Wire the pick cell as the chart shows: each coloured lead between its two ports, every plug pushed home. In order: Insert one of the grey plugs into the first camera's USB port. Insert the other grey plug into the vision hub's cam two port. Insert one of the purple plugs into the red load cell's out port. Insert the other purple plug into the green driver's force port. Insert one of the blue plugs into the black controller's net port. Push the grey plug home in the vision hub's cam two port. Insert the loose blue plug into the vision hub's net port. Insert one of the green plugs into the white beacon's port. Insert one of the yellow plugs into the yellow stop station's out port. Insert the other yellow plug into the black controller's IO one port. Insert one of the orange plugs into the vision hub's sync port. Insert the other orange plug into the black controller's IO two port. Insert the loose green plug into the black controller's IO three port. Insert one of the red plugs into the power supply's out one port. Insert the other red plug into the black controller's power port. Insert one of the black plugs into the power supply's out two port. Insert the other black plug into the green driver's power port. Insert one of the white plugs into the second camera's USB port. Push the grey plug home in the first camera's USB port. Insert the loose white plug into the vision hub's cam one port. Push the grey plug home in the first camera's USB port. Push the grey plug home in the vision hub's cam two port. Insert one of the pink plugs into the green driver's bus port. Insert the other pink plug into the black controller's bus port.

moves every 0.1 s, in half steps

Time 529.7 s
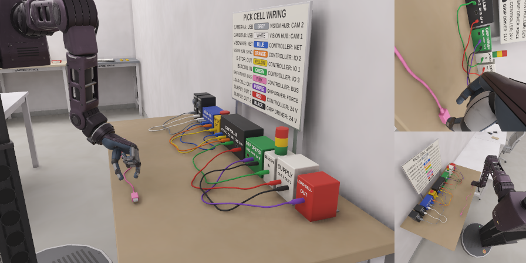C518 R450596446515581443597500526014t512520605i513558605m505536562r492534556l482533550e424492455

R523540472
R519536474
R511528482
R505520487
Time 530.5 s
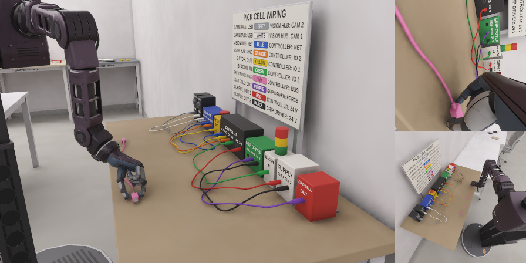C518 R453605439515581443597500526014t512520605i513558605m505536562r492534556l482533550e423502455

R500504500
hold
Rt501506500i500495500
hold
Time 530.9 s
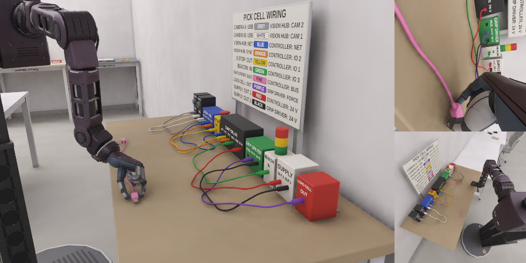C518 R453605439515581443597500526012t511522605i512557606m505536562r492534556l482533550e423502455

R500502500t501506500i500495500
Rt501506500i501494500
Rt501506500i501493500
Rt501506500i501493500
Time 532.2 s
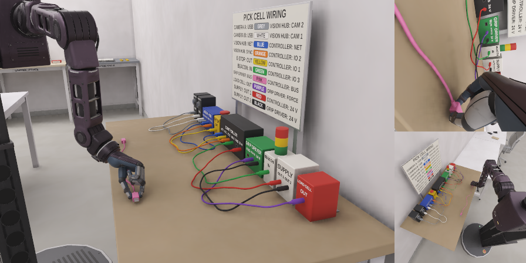C518 R454605439516581443597499526003t512529604i513553606m505536557r492533551l483533546e423502455

hold
R497488503t503520492i504477490r500500498
R498458505t503527487i505470485m500501498l500501499
R501430513500490500500t503525489i505473488r500501498
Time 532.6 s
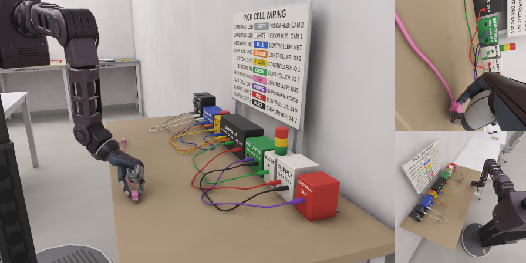C518 R453603439515581443597500526003t512529604i513552606m506537554r492533549l482533544e424499455

R501422530500470500500t502517494i503482493l500501499
R499434547500450500500t503519493i504480492
R500454555500438500500t503522491i504477490r499501499l500501499
R502472558500432500500t503525489i502474488
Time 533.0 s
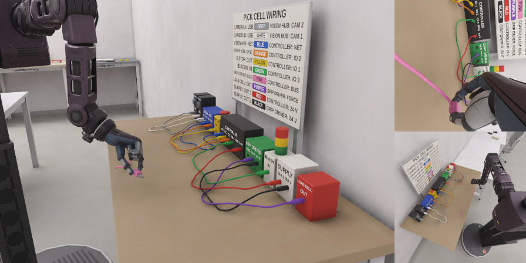C518 R454590446530581449586500550002t510530604i521551606m506538553r492534548l482534543e425487456

R503486560500430500500t507526487i497473485
R504494562500428500500t511527487i501471485r500501499
R503502560500428500500
R503508560500430500500t512528486i504472485
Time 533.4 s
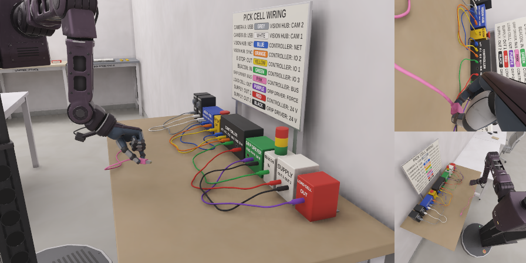C518 R456588458549581467555500583003t509529604i514551606m506538553r492536547l482535543e425485456

R503516560500430500500
R502518554500438500500
R504516542500448500500
R502512528500466500500t503529486i506472486
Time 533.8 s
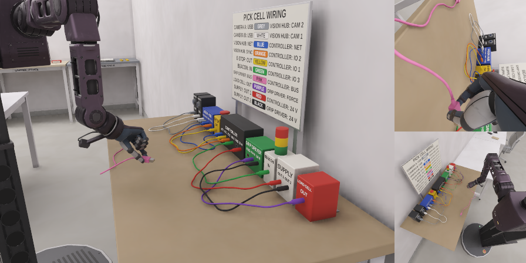C518 R457591468558581490517500599003t517529604i513552605m506538553r492536547l482535543e425488456

R500506515
Rt499525489i505475489r500501500
Rt497517494i503483494m500501499
Rt496513495i502486495
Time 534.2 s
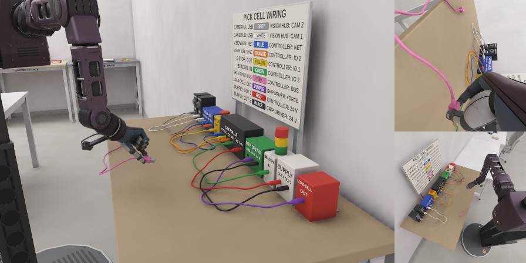C518 R457592470559581494510500599003t517529604i513552606m506538553r492536547l482535543e425489456

hold
Rt498514495
B500498502
B499492508
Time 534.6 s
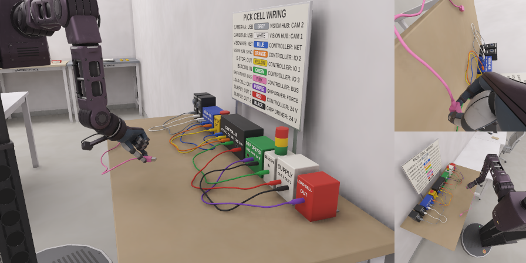C518 R457592470559581494510500599005t514528604i513552606m506538552r492536547l482535543e425489456

B498482517
B496471527
B496461536
B495453543
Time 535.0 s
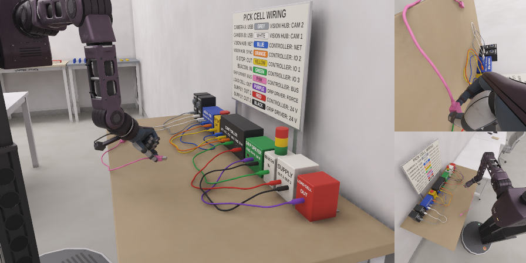C518 R467592470559581498503500600005t513528604i513552606m506538552r492536547l482535543e436490454

B495449548
B495445552
B496443554
R500498504 B495444552
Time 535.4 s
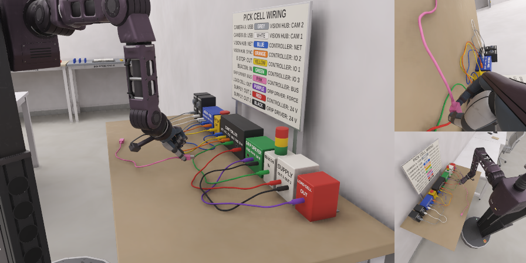C518 R488592471559581507489500599005t513528604i513552606m506538552r492536547l482535543e460490451

B495449548
B496454543
B496460538
B497470529
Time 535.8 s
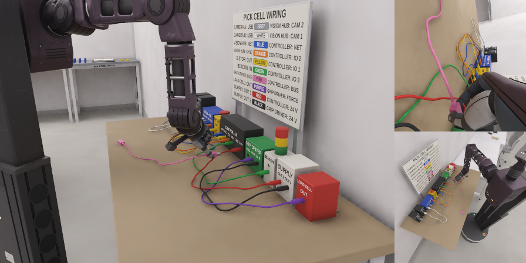C518 R506592475557581514476500597005t513528604i513552606m506538552r492536547l482535543e481489452

B498480520
Rt499514496 B499490509
hold
hold
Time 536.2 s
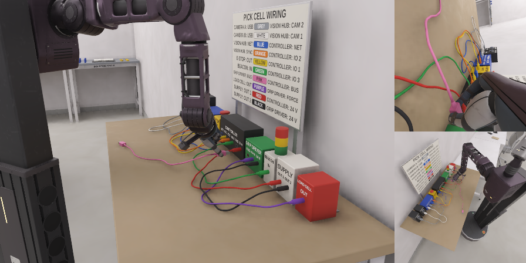C518 R511592477557581516473500596005t512528605i513552606m506538552r492536547l482535543e487489452

hold
hold
hold
Rt502515495
